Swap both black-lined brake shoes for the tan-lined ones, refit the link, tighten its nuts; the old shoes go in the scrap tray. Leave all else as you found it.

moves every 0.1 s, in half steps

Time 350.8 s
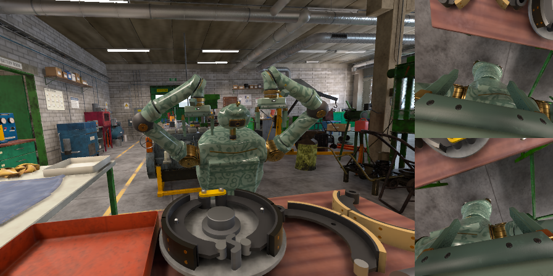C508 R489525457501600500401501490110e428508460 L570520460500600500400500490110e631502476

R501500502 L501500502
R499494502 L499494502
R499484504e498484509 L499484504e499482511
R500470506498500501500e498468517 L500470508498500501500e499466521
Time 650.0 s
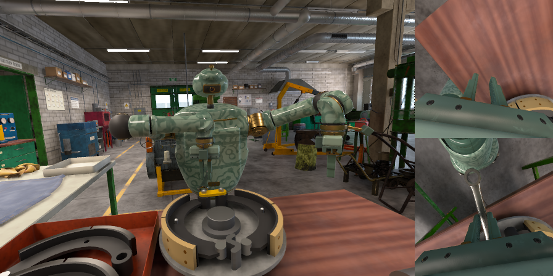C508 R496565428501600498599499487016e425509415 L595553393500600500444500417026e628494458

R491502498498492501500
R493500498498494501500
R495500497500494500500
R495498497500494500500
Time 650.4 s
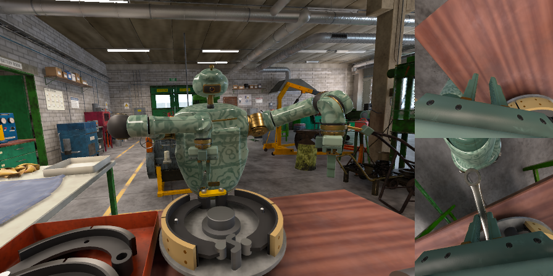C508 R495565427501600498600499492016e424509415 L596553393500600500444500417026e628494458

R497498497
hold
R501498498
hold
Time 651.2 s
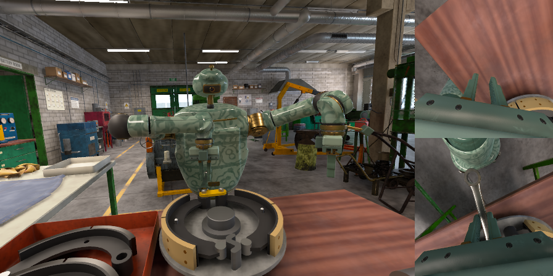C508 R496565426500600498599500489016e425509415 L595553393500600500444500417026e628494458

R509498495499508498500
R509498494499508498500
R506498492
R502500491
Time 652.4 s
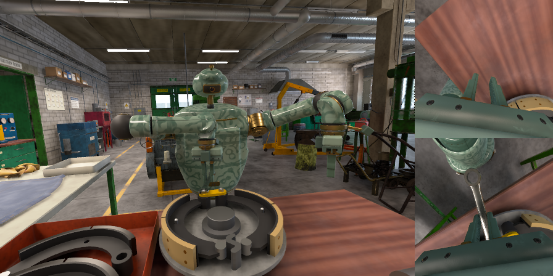C508 R499565423500600497598499480016e427509414 L595553393500600500444500417026e628494458

hold
hold
R515500496500514500500
R533500491500530500500
R546496486499538496500
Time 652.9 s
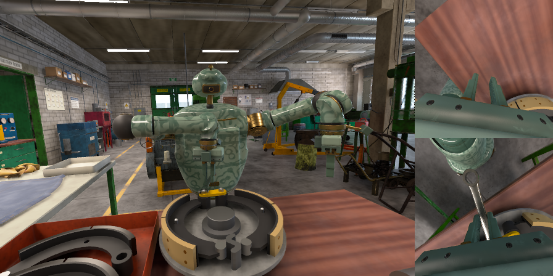C508 R500566422498600498596502473017e430509414 L595553393500600500444500417026e628494458

R554496479497542495500
R555496475497540495500
R554496469496540493500
R553496465496538493500
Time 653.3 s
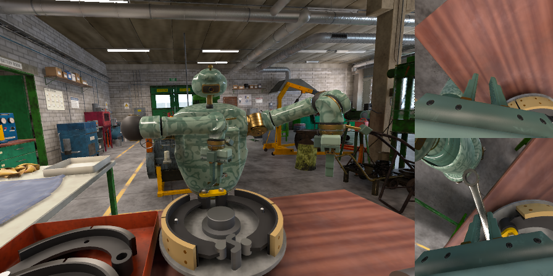C508 R506566420496600500585503447017e438511413 L595553394501600500444500417026e628494458

R550496462494538491500
R547496458494538491500
R542496458492536492500
R536496464492524492500
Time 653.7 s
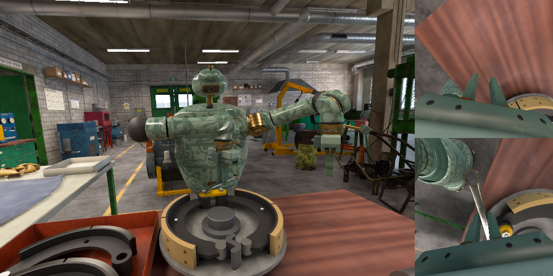C508 R512566416495600501569504428016e443512412 L595553394500600500444500417026e628494458

hold
hold
hold
R516496481492502492500
R510496489492500492500
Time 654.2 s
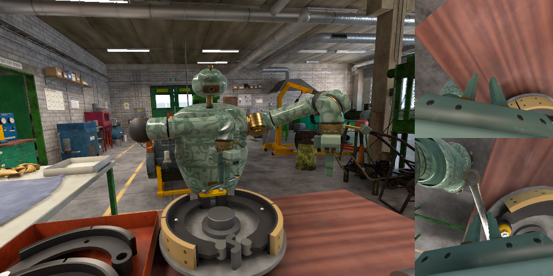C508 R512565416496600501567504426016e443513412 L595553394500600500444500417026e628494458

R501496496492494494500
R497496503494488493500
R495498503495488497500
R497498505498490499500
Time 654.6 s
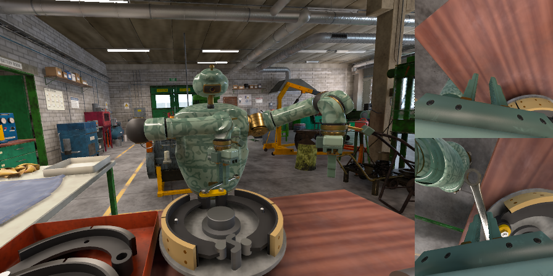C508 R512565416499600498571499429016e441513412 L596553393500600500444500417026e629494458

R502498508
R508496514
R512496522
R510494520
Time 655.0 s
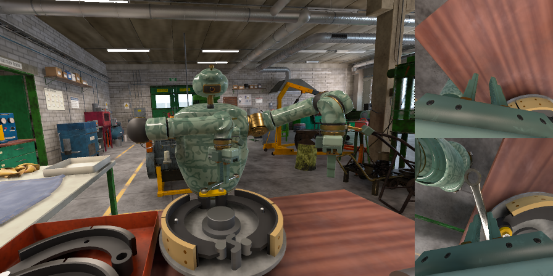C508 R513565419499600498572499430016e442512412 L596553393500600500444500417026e628494458

R506486513
R499478504500496500500
R488476501500478500500
R473480499500458500500
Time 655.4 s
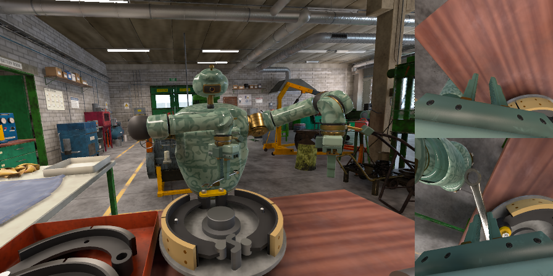C508 R513561420499600498576499435016e442510412 L596553393500600500444500417026e628494458

R458486497500438500500
R449494497501426502500
R447498496501418502500
R445500496501414502500
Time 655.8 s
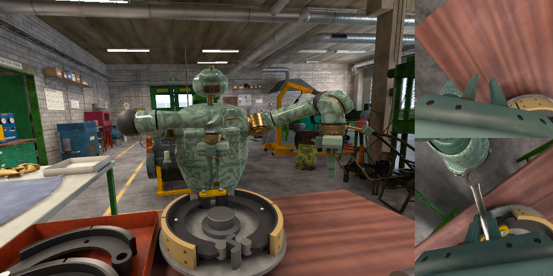C508 R503560419500600497598499482016e431506414 L595553393500600500444500417026e628494458

R445498496498414501500
R446498498498414501500
R446498498500416500500
R448500497501420502500
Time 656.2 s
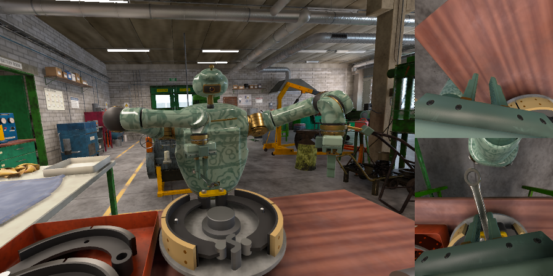C508 R491560419502600497590499544016e418502418 L595553393500600500444500417026e628494458

R456504497501432502500
R467510499500446500500
R484518500500468500500
R494522500
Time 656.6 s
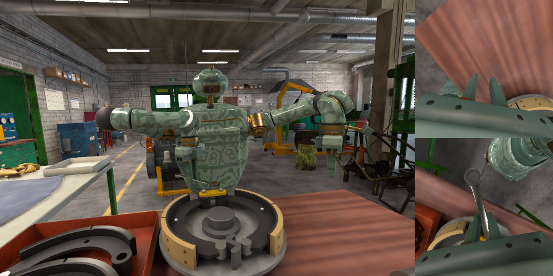C508 R484562418503600498566499575016e411502421 L595553393500600500444500417026e628494458

R500514500
R501504502
hold
hold
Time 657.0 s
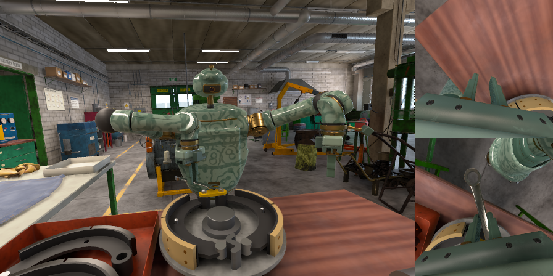C508 R484565418502600498565500576016e411503421 L595553393500600500444500417026e628494458

hold
R501500496500496500500
R500504492501492502500
R500504492499492502500
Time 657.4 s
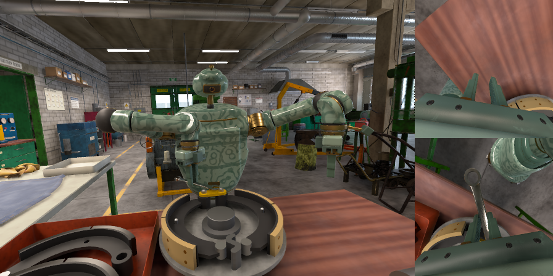C508 R484565417502600499562500578016e411503421 L595553393500600500444500417026e628494458

R500500494499492502500
R502498493500492500500
R501498496
R501498498500498500500
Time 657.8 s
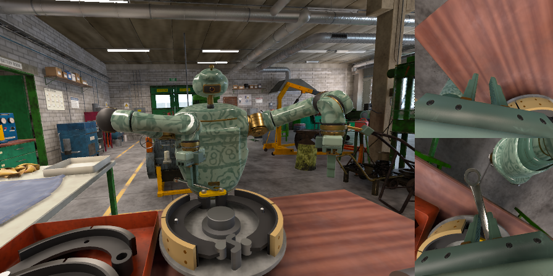C508 R484565416501600499559500581016e412503420 L595553393500600500444500417026e628494458

hold
R502498501
hold
R503498503
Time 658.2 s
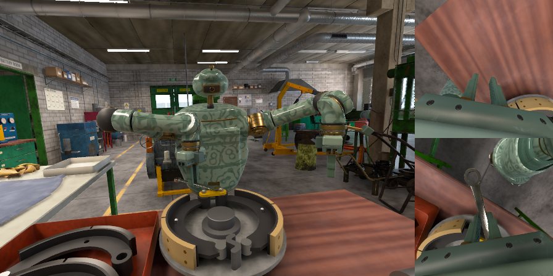C508 R485565416501600498559501581016e412503420 L595553393500600500444500417026e628494458

R503498505500502500500
R506498507500506500500
R508500506500508500500
R510500506499508498500
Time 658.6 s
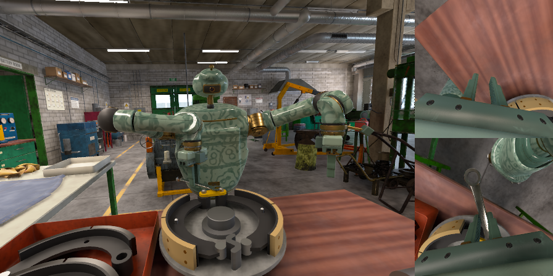C508 R486565417501600498563501578016e414503420 L595553393500600500444500417026e628494458

R510498506499506498500
R511498503500504500500
R510498499
R510498497
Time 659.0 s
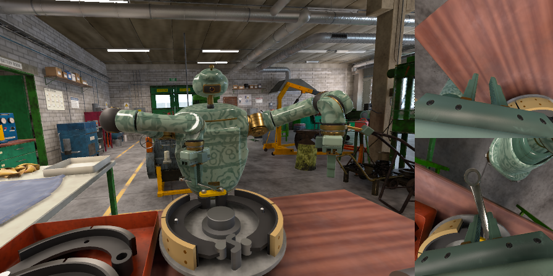C508 R488565416501600498565501576016e416503419 L596553393500600500444500417026e628494458

R510498497
R508498498
hold
R505500503500504500500
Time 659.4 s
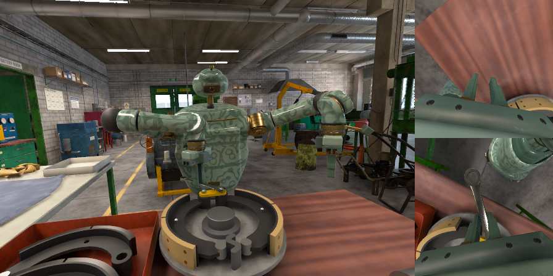C508 R489565416501600498566501576016e417503418 L595553393500600500444500417026e628494458

R508500508500510500500
R509498510499512498500
R509498510499512498500
R508498506499508498500
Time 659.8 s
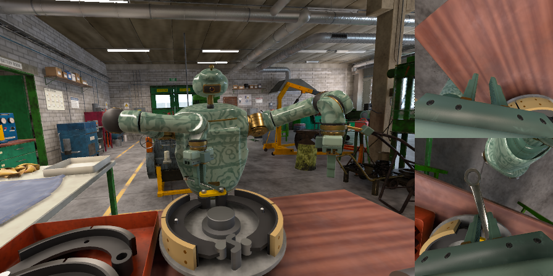C508 R491565418501600498572501569016e419504417 L595553393500600500444500417026e628494458

R505498503500504500500
R502498501
hold
hold
R513498509499514498500
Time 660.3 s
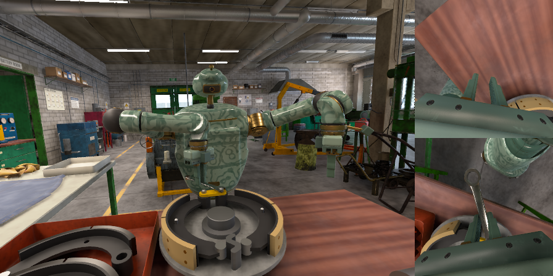C508 R491565418500600498573501568016e419504417 L595553393500600500444500417026e628494458

R524498519499530498500
R530498521499536498500
R532498520499536498500
R534498518499536498500
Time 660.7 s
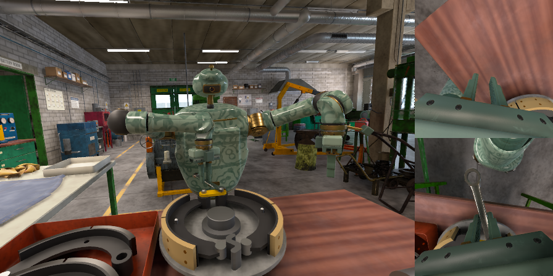C508 R496565422500600498588501547016e425505415 L595553393500600500444500417026e628494458

R535498515501536498500
R537498513501536498500
R538498511499536498500
R539498508499536496500
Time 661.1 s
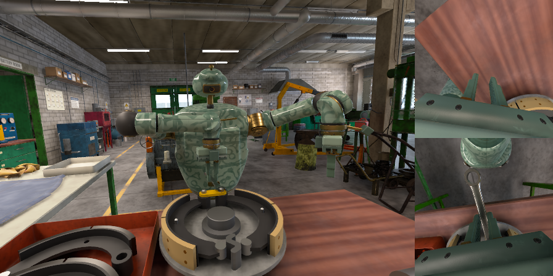C508 R503565425499600498598501520016e433507413 L595553393500600500444500417026e628494458

R541498506499534496500
R542498503499536498500
R544498501499536498500
R543498497499536498500
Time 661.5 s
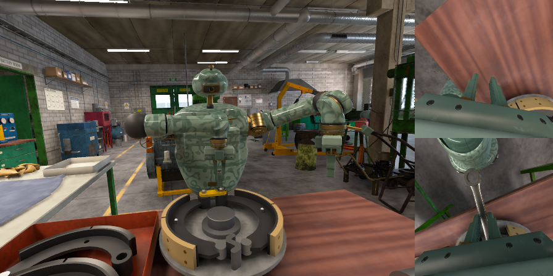C508 R510565425498600499600501492016e441509413 L595553393500600500444500417026e628494458

R542498495499534496500
R543498491499534496500
R544498488499536496500
R543498484499536496500
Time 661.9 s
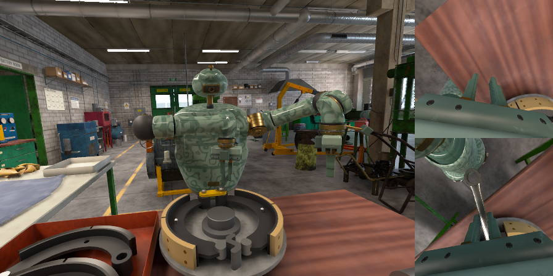C508 R517565424498600499594502465016e448511412 L595553393500600500444500417026e628494458

R542498480499536496500
R542498478497536497500
R541498475497536497500
R540498471497536497500
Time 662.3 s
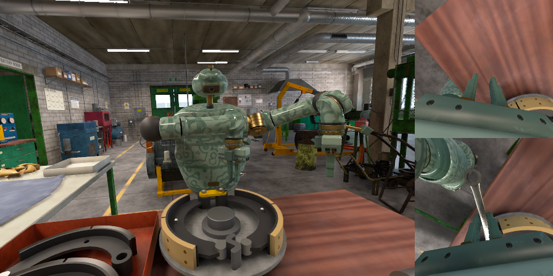C508 R523565421498600500580502440016e454512413 L595553393500600500444500417026e628494458

R539498467497536497500
R536498464497538497500
R535498462497538497500
R532498458495538497500
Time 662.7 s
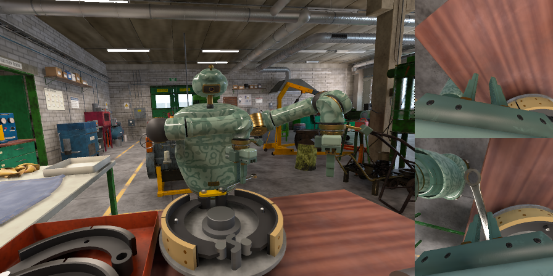C508 R529565416497600501560503420016e459514413 L595553394500600500444500417026e628494458

R530498457495536497500
R527498453495538497500
R524498450495538497500
R521498447493538498500
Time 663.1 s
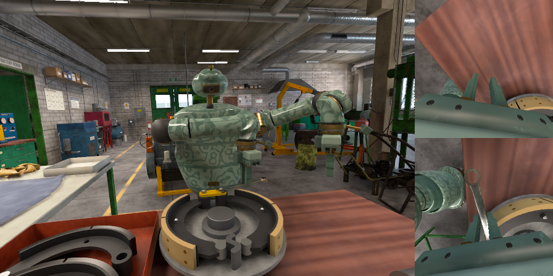C508 R532565410497600502537503407016e462515414 L595553394500600500444500417026e628494458

R519498445493540498500
R516498442493540498500
R511498441493540498500
R506498438491540498500
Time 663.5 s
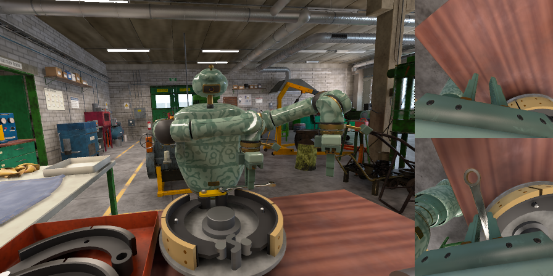C508 R534565404498600504510504401016e465516415 L595553394500600500444500417026e628494458

R502498439492538500500
R501498450492526500500
hold
hold
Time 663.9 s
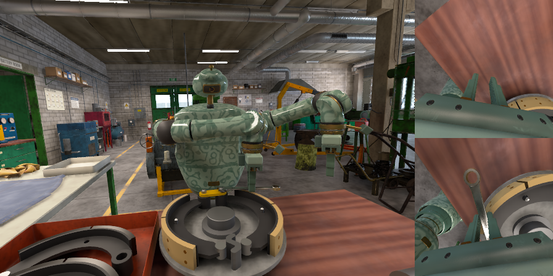C508 R534565400498600504494504400016e466516415 L595553394500600500444500417026e629494458

hold
R500498477491504498500
R501498487491500498500
R501498498491494498500
R502498506493490498500
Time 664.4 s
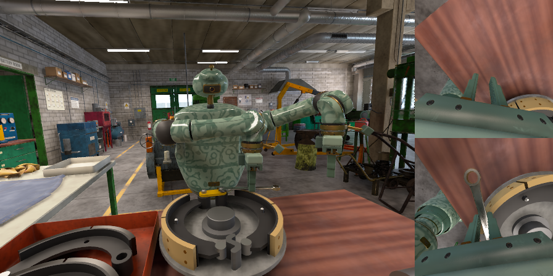C508 R534565400498600502495502400016e465516415 L595553393500600500444500417026e628494458

R500498508496488499500
R502498506
R509498504
R516498506
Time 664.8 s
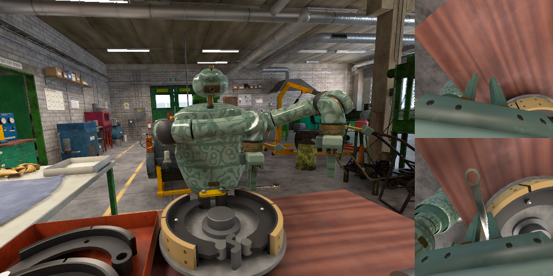C508 R536565401499600501499501400016e466515415 L595553393500600500444500417026e628494458

R520498507
R518494506
R511484503
R502476506498494501500
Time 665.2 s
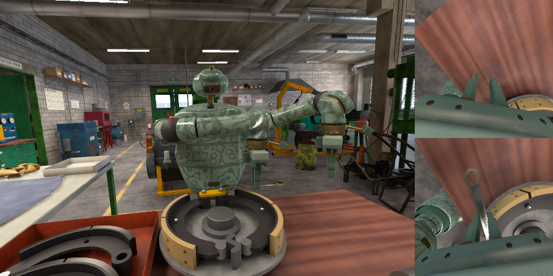C508 R539563402499600500500500400016e469514416 L596553393500600500444500417026e628494458

R487474522500476500500
R475480538500456500500
R463488555500436500500e458494489
R457494570500422500500
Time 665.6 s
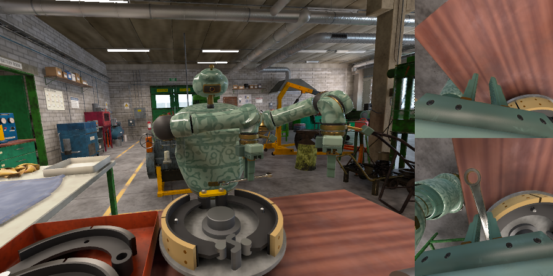C508 R533560411499600499537499407016e464511415 L596553393500600500444500417026e628494458

R452498575501416502500
R451500573501418502500
R459504563502428501500
R470510549502444501500
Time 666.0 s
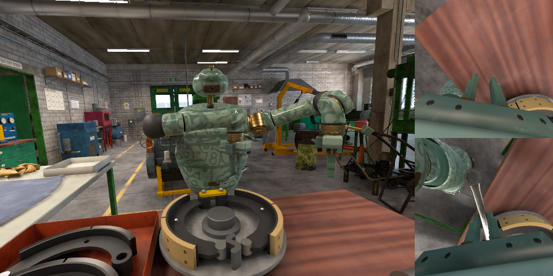C508 R524560425499600498581499441016e455510413 L595553393500600500444500417026e628494458

R483518529501468502500
R493522512500488500500
R499516502
hold
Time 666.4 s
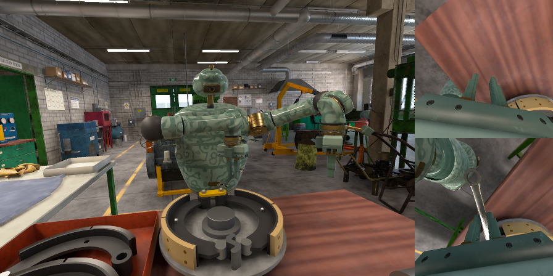C508 R523564428499600498586500449016e453512413 L595553393500600500444500417026e628494458

hold
hold
R496500501
R492502502500496500500
R490504503500494500500
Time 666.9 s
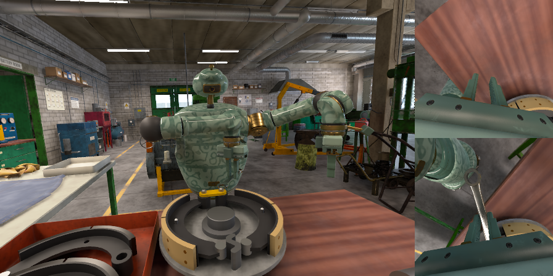C508 R522565428500600498587500450016e452512413 L595553393500600500444500417026e628494458

R490504501498494501500
R491502498498494501500
R491500498501492502500
R494498500501494502500
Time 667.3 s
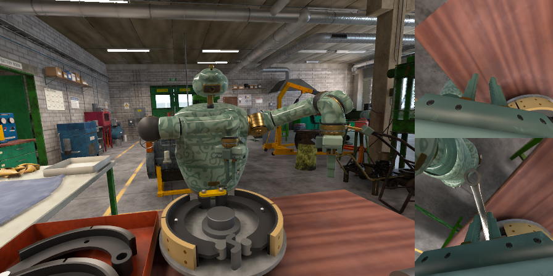C508 R520565427499600498589500455016e451512413 L595553393500600500444500417026e628494458

R496498499500496500500
hold
R498498499
R499498498
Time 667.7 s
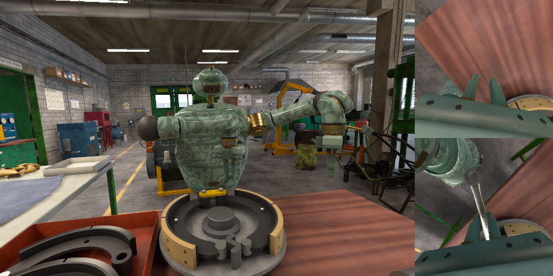C508 R520565427499600498590500456016e450512412 L596553393500600500444500417026e628494458

R501498498
R503500497498504501500
R506500498500506500500
R505498497500508500500
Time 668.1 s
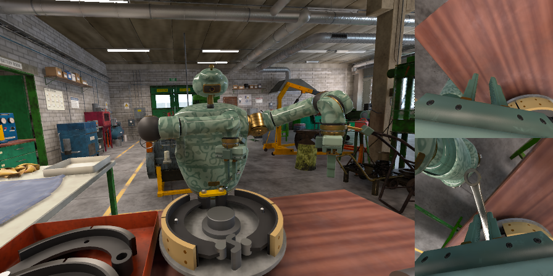C508 R521565426499600498588500453016e451512413 L596553393500600500444500417026e628494458

R505498495500508500500
R506498492500508500500
R504498491500508500500
R499498490
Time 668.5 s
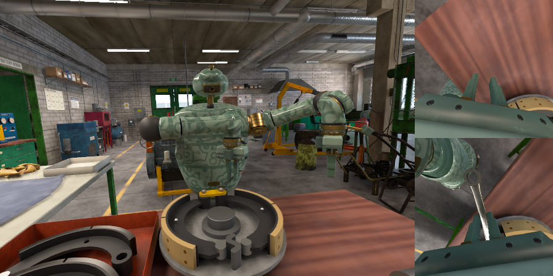C508 R522565424499600498586500448016e452512413 L596553393500600500444500417026e628494458

R497500490
R497500490
R498498492
R498498494
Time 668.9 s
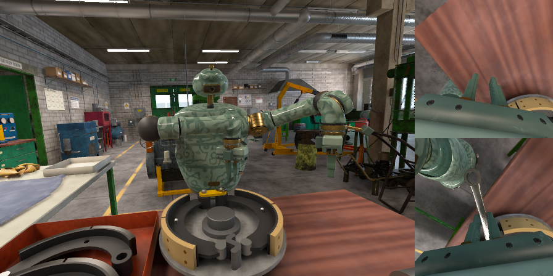C508 R521565422499600498585500448016e451512413 L596553393500600500444500417026e628494458

R499498496498502501500
R503498497498506501500
R503498497500508500500
hold
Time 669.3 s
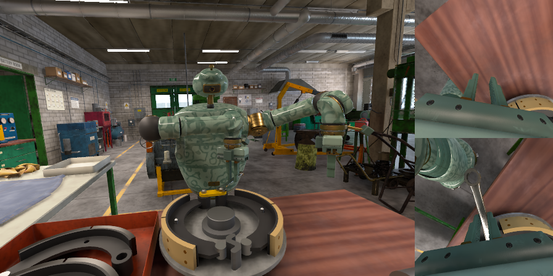C508 R522565422498600498584501446016e451512413 L596553393500600500444500417026e628494458

hold
R514498490499516498500
R526498481499530498500
R536498472497536497500
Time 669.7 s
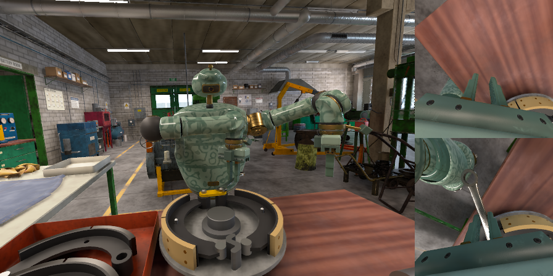C508 R523565421496600500578503438017e453512413 L594553394500600500444500417026e628494458

R544498463495538495500
R546498457494538493500
R543498453494538493500
R539498452492536494500
